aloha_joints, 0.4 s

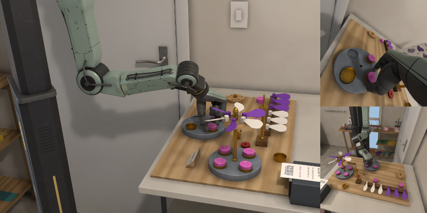R joints 42 -3 104 29 -79 -63, 462 -205 906, 2 -11 -99, 94 34 -2, 28, tips 19 24 149, 19 87 150, 8 54 78, -13 51 69. Torso joints 801. Base. Camera -270 -1365 1622, 38 83 -42, 90 -44 -6
[0.730, -0.045, 1.818, 0.505, -1.386, -1.105, 0.24, 0.019, 0.024, 0.149, 0.019, 0.087, 0.150, 0.008, 0.054, 0.078, -0.013, 0.051, 0.069, 0.801, 0.000, 0.000, 0.000]

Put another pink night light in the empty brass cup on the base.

[0.730, -0.043, 1.837, 0.503, -1.403, -1.096, 0.28, 0.019, 0.021, 0.149, 0.019, 0.092, 0.150, 0.008, 0.052, 0.088, -0.013, 0.049, 0.079, 0.801, 0.000, 0.000, 0.000]
